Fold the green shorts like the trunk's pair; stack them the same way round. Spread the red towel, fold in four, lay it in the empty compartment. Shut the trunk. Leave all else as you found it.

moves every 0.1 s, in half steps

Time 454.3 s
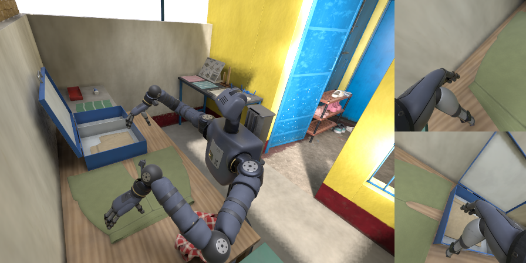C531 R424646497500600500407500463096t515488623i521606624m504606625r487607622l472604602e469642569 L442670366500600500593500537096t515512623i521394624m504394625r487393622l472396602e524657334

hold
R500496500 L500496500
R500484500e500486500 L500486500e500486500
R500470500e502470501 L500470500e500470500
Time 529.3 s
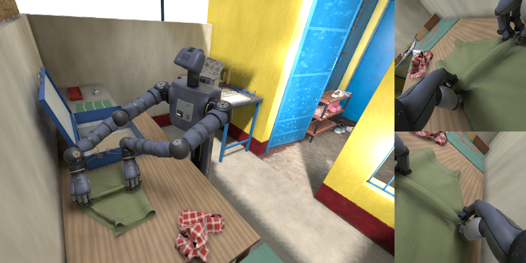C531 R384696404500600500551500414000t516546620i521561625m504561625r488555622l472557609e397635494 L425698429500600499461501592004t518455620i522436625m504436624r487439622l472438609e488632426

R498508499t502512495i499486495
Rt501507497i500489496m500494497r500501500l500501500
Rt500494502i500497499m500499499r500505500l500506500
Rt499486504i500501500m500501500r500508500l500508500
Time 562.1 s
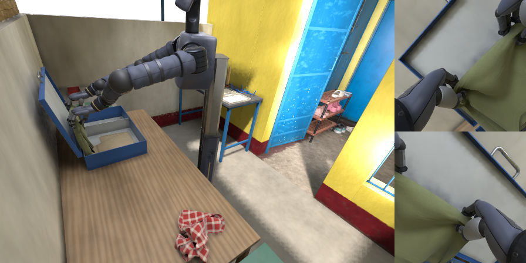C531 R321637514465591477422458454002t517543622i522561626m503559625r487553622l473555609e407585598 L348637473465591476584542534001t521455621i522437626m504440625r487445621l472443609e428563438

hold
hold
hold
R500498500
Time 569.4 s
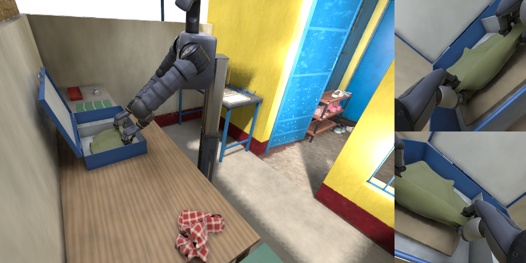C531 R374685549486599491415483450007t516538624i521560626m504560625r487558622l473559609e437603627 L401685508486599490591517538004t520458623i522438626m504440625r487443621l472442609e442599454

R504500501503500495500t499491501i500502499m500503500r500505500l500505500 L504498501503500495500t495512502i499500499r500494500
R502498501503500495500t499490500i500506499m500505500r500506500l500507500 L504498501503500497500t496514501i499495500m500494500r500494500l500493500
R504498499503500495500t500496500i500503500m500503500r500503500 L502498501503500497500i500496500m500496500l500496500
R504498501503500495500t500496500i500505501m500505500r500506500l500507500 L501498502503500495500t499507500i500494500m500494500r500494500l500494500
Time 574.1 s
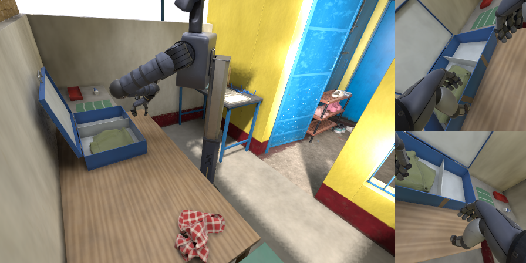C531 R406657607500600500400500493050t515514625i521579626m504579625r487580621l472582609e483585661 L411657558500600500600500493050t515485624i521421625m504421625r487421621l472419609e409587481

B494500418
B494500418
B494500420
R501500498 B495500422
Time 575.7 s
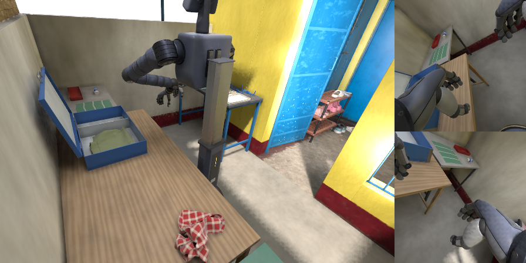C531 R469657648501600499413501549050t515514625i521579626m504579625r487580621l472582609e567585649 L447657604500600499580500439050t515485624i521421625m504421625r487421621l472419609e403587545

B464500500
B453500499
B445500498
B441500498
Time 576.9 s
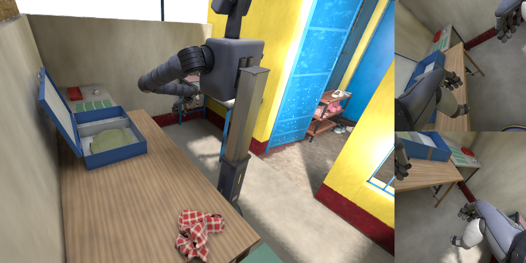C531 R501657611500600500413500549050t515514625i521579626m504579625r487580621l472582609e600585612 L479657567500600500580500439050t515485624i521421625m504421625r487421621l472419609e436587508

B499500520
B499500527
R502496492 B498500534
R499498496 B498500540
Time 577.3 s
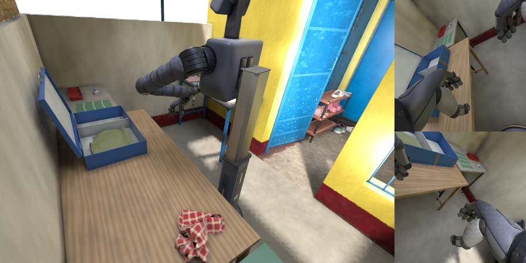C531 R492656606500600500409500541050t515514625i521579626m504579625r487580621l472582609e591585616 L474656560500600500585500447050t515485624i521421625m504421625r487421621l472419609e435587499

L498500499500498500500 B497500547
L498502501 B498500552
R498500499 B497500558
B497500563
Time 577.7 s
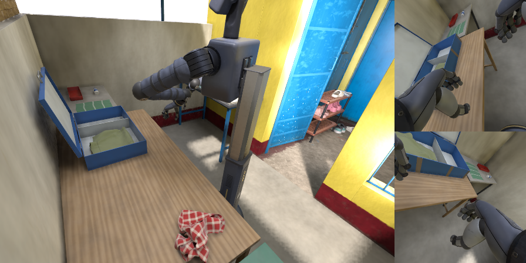C531 R474657595501600500403501525050t515514625i521579626m504579625r487580621l472582609e572585620 L464657547500600500592500462050t515485624i521421625m504421625r487421621l472419609e436587481

L501498496 B497500568
B497500572
L498500499 B496500575
R498500499 B496500578
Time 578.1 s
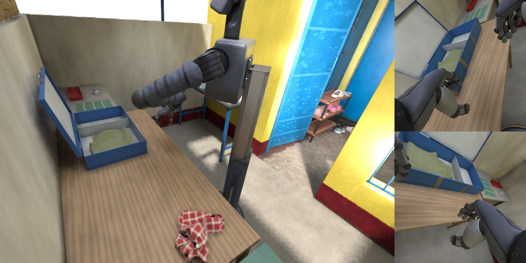C531 R455657575501600500400501504050t515514625i521579626m504579625r487580621l472582609e545585621 L456657526500600500599500483050t515485624i521421625m504421625r487421621l472419609e443587456

B496500581
B496500583
B496500584
B496500584
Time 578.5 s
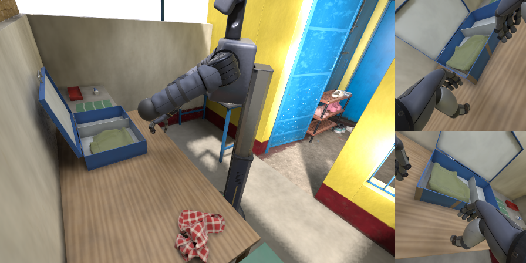C531 R439656547501600500402501479050t515514625i521579626m504579625r487580621l472582609e515585615 L452657500500600500600500508050t515485624i521421625m504421625r487421621l472419609e456587430

B496500584
B496500583
B496500581
B496500578
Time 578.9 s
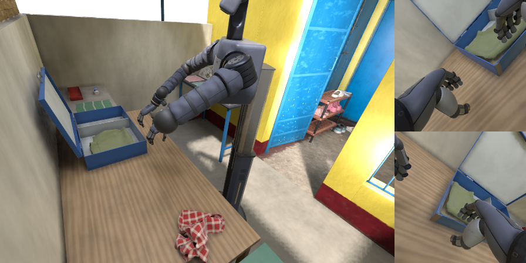C531 R430656517501600500411501455050t515514625i521579626m504579625r487580621l472582609e487585601 L454657475500600500595500533050t515485624i521421625m504421625r487421621l472419609e476587407

B496500575
R502500501 B497500572
B497500568
B497500563
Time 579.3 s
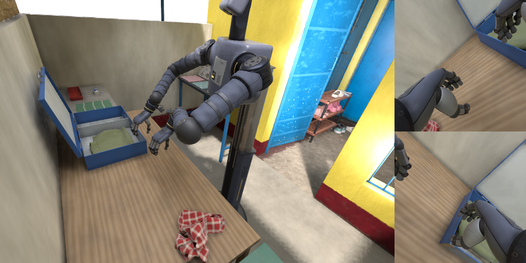C531 R428657491500600500422501437050t515514625i521579626m504579625r487580621l472582609e466585584 L461657454500600500585500552050t515485624i521421625m504421625r487421621l472419609e498587393

B497500557
B497500551
B498500545
R499500502 B498500538
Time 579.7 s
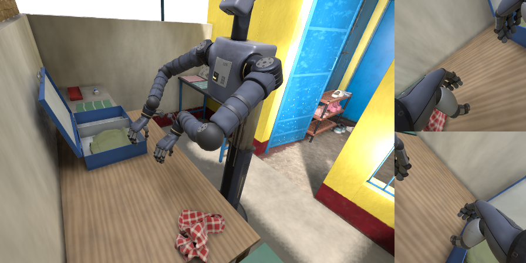C531 R431656472500600500433501426050t515514625i521579626m504579625r487580621l472582609e453585569 L469656441500600500577500564050t515485624i521421625m504421625r487421621l472419609e515587385

L499500502 B498500531
R499500504 B499500525
B499500518
L499500502 B499500510
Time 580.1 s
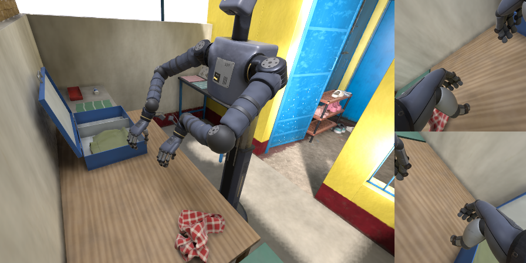C531 R433657464500600501438501422050t515514625i521579626m504579625r487580621l472582609e448585561 L473657435500600500572500569050t515485624i521421625m504421625r487421621l472419609e524587382

R499500502
hold
hold
hold
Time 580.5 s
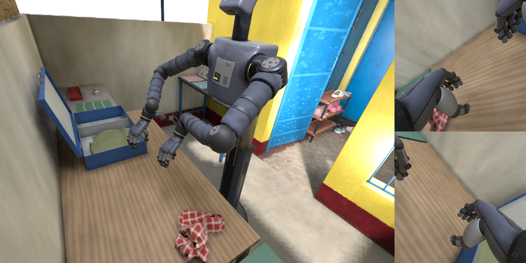C531 R433657464500600500438501422050t515514625i521579626m504579625r487580621l472582609e447585561 L473657435500600500572500569050t515485624i521421625m504421625r487421621l472419609e525587382

hold
hold
hold
R500498500e498504501 L500498500e499504498
Re497508503 Le497508495
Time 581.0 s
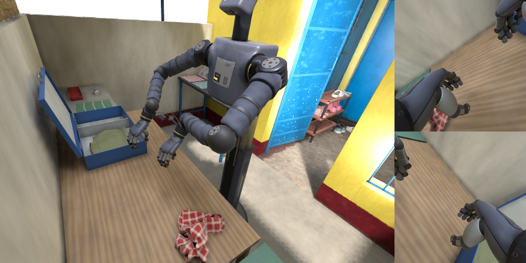C531 R433656464500600500438500422050t515514625i521579626m504579625r487580621l472582609e447585561 L473657435500600500572500569050t515485624i521421625m504421625r487421621l472419609e524587382

Re497512505 Le497512495
R500498500e495514505 Le497516495
Re495518505 Le496520493
Re493520504 Le496520493
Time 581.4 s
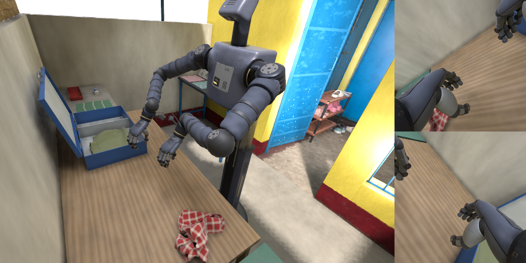C531 R433656464500600500438500422050t515514625i521579626m504579625r487580621l472582609e446588562 L473657435500600500572500569050t515485624i521421625m504421625r487421621l472419609e524591381

Re493522504 L500498500e496522493
Re493524504 Le494524492
Re493526504 Le494524492
Re493524504 Le493524494
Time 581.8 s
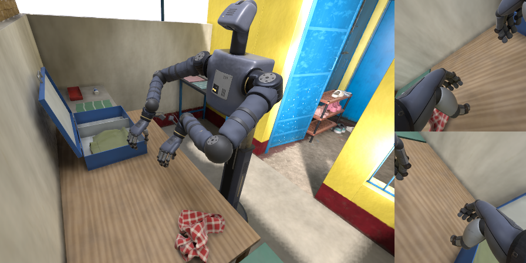C531 R433656464500600500438500422050t515514625i521579626m504579625r487580621l472582609e445594563 L473656435500600500572500569050t515485624i521421625m504421625r487421621l472419609e523596380

Re493524502 Le495522495
Re495522503 Le495520497
R500500500e495520503 Le495520497
Re496518501 L500500500e495516497
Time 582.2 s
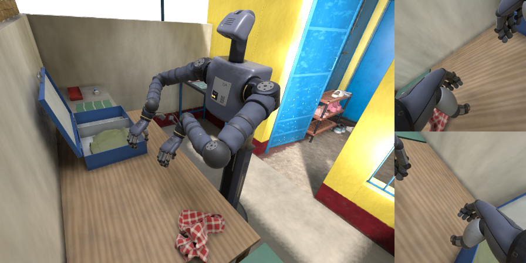C531 R433656464500600500438500422050t515514625i521579626m504579625r487580621l472582609e444598564 L473656435500600500572500569050t515485624i521421625m504421625r487421621l472419609e521600378

Re496514501 L500502500e497514497
Le498510499
R500502500
hold
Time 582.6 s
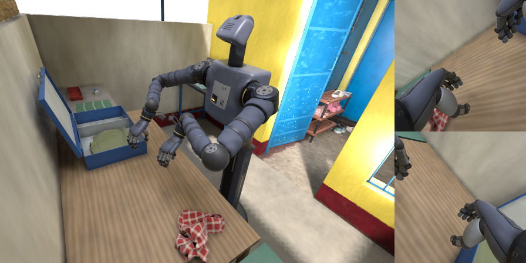C531 R433656464500600500438500422050t515514625i521579626m504579625r487580621l472582609e443600564 L473656435500600500572500569050t515485624i521421625m504421625r487421621l472419609e521602378

hold
hold
L508502484500504500500
L516500463500506500500i500501500m500501500
L520500447500508500500
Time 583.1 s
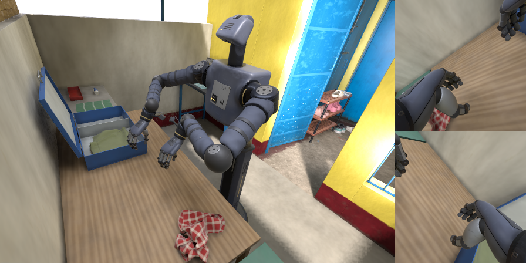C531 R433657464500600500438500422050t515514625i521579626m504579625r487580621l472582609e443600564 L474657432500600500574500568050t515485624i521421625m504421625r487421621l472419609e525601375

L523500442500510500500t500499500r500501500l500501500
L524500438500510500500e564476446
L526500434500510500500e569470448
L529500427500512500500i500501500e584466450
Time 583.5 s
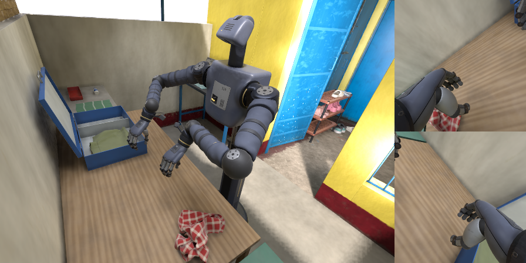C531 R433657464500600500438501422050t515514625i521579626m504579625r487580621l472582609e443601564 L480657418500600500578500562048t515485624i521421625m504422625r487421621l472419609e538596364

L530500423500514500500t500499500e596464451
L532500417500514500500m500501500e602464458
L534500416500514500500r500501500l500501500e606464468
L534500412500514500500e610462475
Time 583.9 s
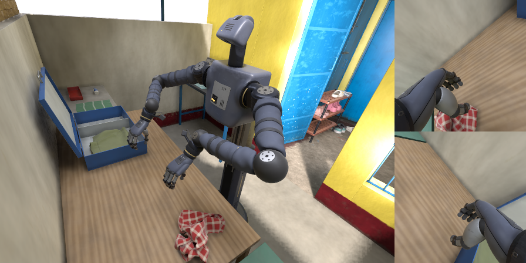C531 R433657464500600500438501422050t515514625i521579626m504579625r487580621l472582609e443601564 L487657401500600500585500553047t515484624i521422625m504422625r487421621l472420609e560588355

L534502412500514500500e607464485
L534500410500514500500t500495500i500503500m500501500
L536500410500516500500t499500500i500500501m500501500r500501500l500501500
L536500410502516501500t500496500i500502500m500502500
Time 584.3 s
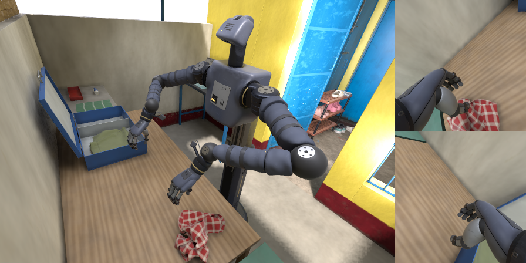C531 R433657464500600500438501422050t515514625i521579626m504579625r487580621l472582609e443601564 L494657381500600500590500543043t515482624i521424626m504423625r487422622l472420609e583581353

L536500410502514501500t500501500i500501500m500501500
L534500410500514500500i500501499
R500500500 L533500414500514500500t500501500r500501500l500501500
L532500417500514500500
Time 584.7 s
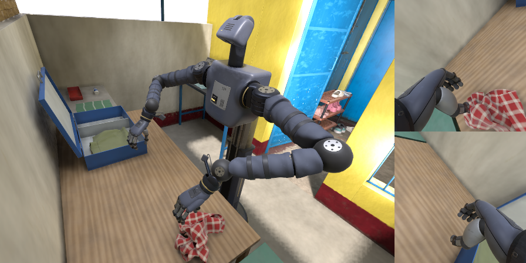C531 R433657464500600500438501422050t515514625i521579626m504579625r487580621l472582609e443601564 L502657362500600501594500533043t515482624i521425625m504424625r487423622l472421609e598577356

L532500419498514499500t500499500
L529500423498514499500
L528500427500512500500r500501500
L526500432500512500500i500501500m500501500
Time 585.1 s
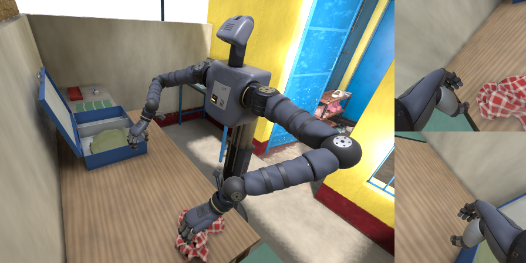C531 R433657464500600500438500422050t515514625i521579626m504579625r487580621l472582609e443601564 L508657345500600500597500524042t515482624i521424625m504424625r487424622l472422609e604575358

L524500440500512500500i500499500m499500500l500501500
L520500447500510500500t500495499i500501500m500501499
L518500453500508500500t500499500m500501500r500501500
L516500461500506500500t500497500i500502500
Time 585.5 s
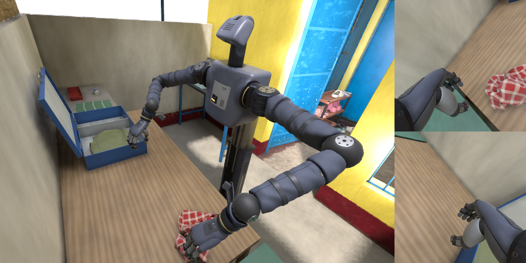C531 R433657464500600500438500422050t515514625i521579626m504579625r487580621l472582609e443601564 L513657332500600501599500517039t515479624i521425625m504425625r487425622l472423609e605575359

L512500470498506499500t500502500
L507500483
Lt500502500
hold
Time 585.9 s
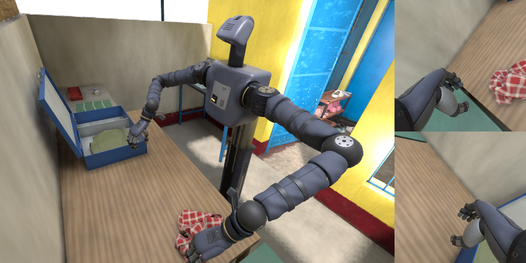C531 R433657464500600500438501422050t515514625i521579626m504579625r487580621l472582609e443601564 L514657328500600500599500514040t515481624i521426625m504426625r487425622l472423609e605575358

hold
Lt500501501i500498501m500501500
Lt500507501i499490502m500509497r500505498l500502500
Lt500518501i497480501m501522480r501519487l503516496
Lt500526499i495477499m502528461r502534464l506534481
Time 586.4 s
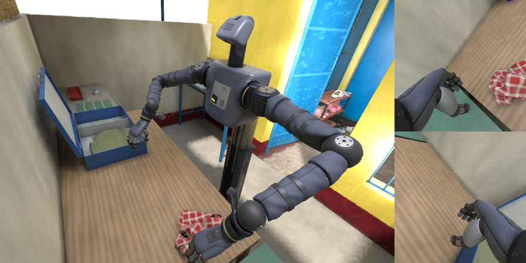C531 R433657464500600500438501422050t515514625i521579626m504579625r487580621l472582609e443601564 L515657328500600500599500514047t515488625i520415627m504437619r488433617l473428609e604575358

Lt500524498i495480497m502519456r503528456l506534463
Li497488497m501507472r502513464l506519459
Lm500502490r501502483l501504472
Lm500500497l500500487
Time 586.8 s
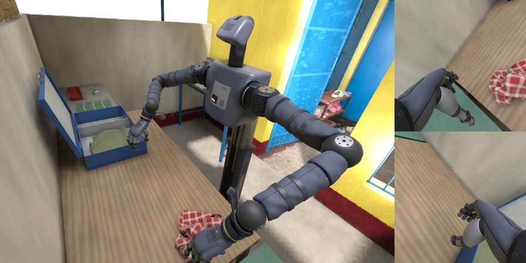C531 R433657464500600500438501422050t515514625i521579626m504579625r487580621l472582609e443601564 L514657328500600500599500514070t515511623i515396624m506456577r490461572l479462568e604575358

Lm500500498r500499495l500500495
L499502504t500498501i500502501l500500498
L496506515501500496500r500500498
L491510527502500492500t500496501i500504501r500500499
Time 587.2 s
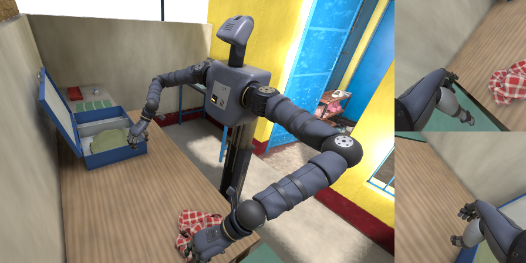C531 R433657464500600500438501422050t515514625i521579626m504579625r487580621l472582609e443601564 L514657330501600500599499514070t515511623i515396624m506456575r490460567l479461560e604575358

L485512533502502492500i500503501e484496492
L484514539501502490500t500496501i500504501e478494490
L483516543501500488500t500495501i500506501
L482518547501500488500t500499500i500501500
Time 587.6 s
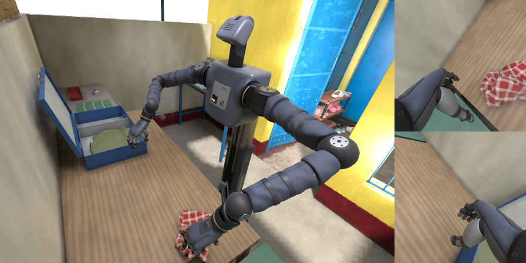C531 R433657464500600500438501422050t515514625i521579626m504579625r487580621l472582609e443601564 L511661338509600501599491514062t515506625i515402626m506456575r490460566l479461560e600575357

L481520549502502486500t500497501i500503501
L478522552502502486500t500487502i500512502m500500497r500500498l500500498
L477522556502502486500t500497500i500504500m501500500r499500500l500500499
L477522558502502484500t500495499m500500501l500500501
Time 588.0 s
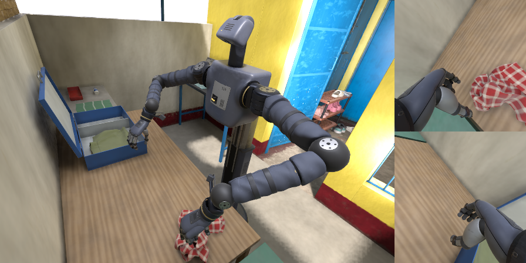C531 R433657464500600500438501422050t515514625i521579626m504579625r487580621l472582609e443601564 L507665349519598502597481512049t515497626i515411627m506456573r490460565l479461559e592576354

L477524558502500484500t500504498i500496498r500500501l500500501
L476524560502500484500t500500499i500501499
L478524560502502484500t500498500i500503500e436506493
L476524560502502484500t500496500i500505500e435504495
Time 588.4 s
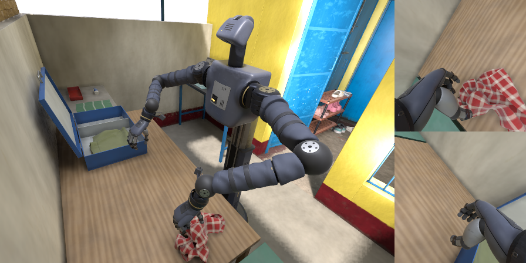C531 R433657464500600500438500422050t515514625i521579626m504579625r487580621l472582609e443601564 L502670362531595504594468511051t515499625i515408625m506456575r490460566l478461560e579578352

L477524558502502486500t500496500i500505500e432506499
L478524558502502486500t500492500i500504500e435510502
L479522557502502486500t500497500i500505500e434516506
L478522554502500486500t500497500i500505500
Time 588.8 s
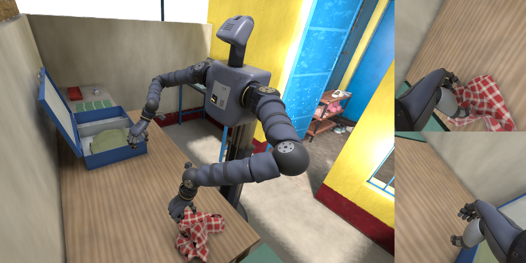C531 R433657464500600500438501422050t515514625i521579626m504579625r487580621l472582609e443601564 L498676375542591504590458509041t515492625i515414626m506456575r490460566l478461560e565580353

L479520550502500486500t500497500i500504500
L481520549502502486500t500492500i500505500
L484518545501502488500t500497500i500505500
L485516542501500490500t500493500i500505500
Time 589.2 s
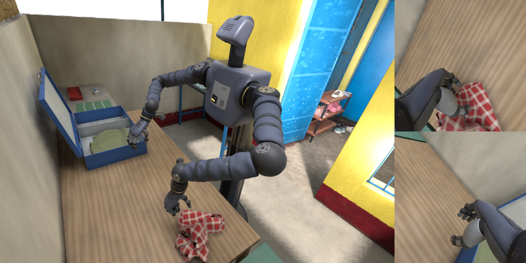C531 R433657464500600500438501422050t515514625i521579626m504579625r487580621l472582609e443601564 L494680385551586505586449508033t515486625i515421626m506456575r490460566l478461560e552583355

L486516536501500490500t500498500i500505500
L488514530502502492500t500497500i500505500
L489510526502502494500t500496500i500505500
L492508521501500496500t500495500
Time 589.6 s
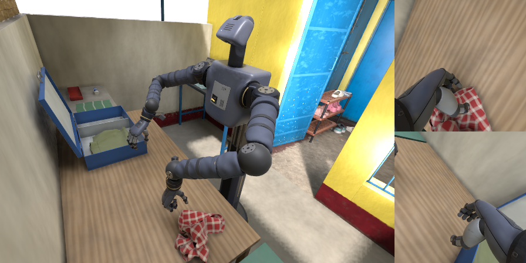C531 R433657464500600500438501422050t515514625i521579626m504579625r487580621l472582609e443601564 L491683392556583505582444507027t515483625i515426626m506456575r490460566l478461560e545586358

Lt500499500i500501500
L499500502t500494499i500507499m500500499r500500499
Lt500498500i500501500r500499500
hold
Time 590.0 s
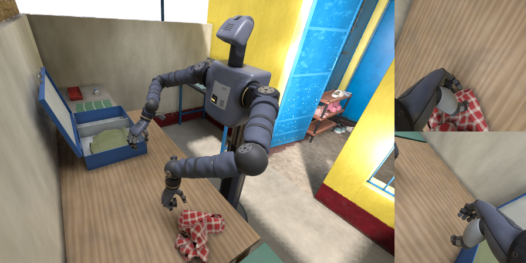C531 R433657464500600500438501422050t515514625i521579626m504579625r487580621l472582609e443601564 L491683394557582506582443507019t515478624i516430625m506456574r490460566l478461560e543587359

Lm500500501
hold
L502508501r500501500
L504518501
L506526502e490508506
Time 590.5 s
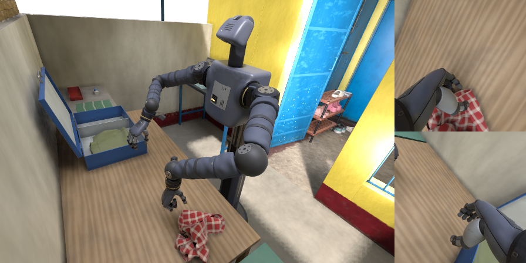C531 R433657464500600500438501422050t515514625i521579626m504579625r487580621l472582609e443601564 L491685394557582506582443507021t515478625i516429626m506456575r490460566l478461560e543588359

L505530503
L505532503
L507530504
L507524504
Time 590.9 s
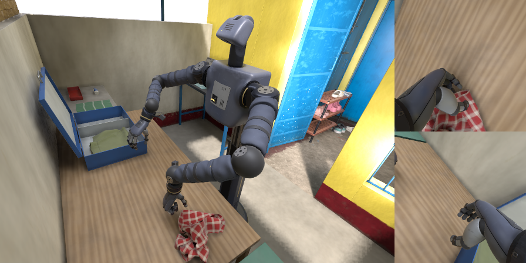C531 R433657464500600500438501422050t515514625i521579626m504579625r487580621l472582609e443601564 L492692394557582506582443507021t515478625i516429626m506456575r490460566l478461560e542591360

L509518504
L512510503
L512504503
L514500502
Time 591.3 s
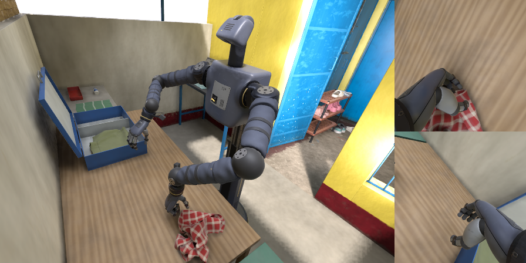C531 R433657464500600500438501422050t515514625i521579626m504579625r487580621l472582609e443601564 L495694395557582505582443507021t515478625i516429626m506456575r490460566l478461560e543592360

L516500502
L518500501
L520500501
L518500501
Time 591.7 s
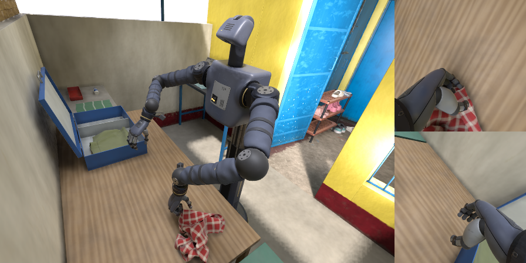C531 R433657464500600500438501422050t515514625i521579626m504579625r487580621l472582609e443601564 L498694395557582506582443507021t515478625i516429626m506456575r490460566l478461560e546592359

L516500500
L514500502
L512500501
L506500500
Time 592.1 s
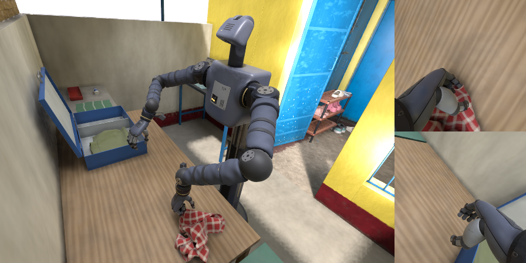C531 R433657464500600500438501422050t515514625i521579626m504579625r487580621l472582609e443601564 L502694396557582506582443507021t515478625i516429626m506456575r490460566l478461560e548592358

L502500499
hold
hold
L501500496
L502500492
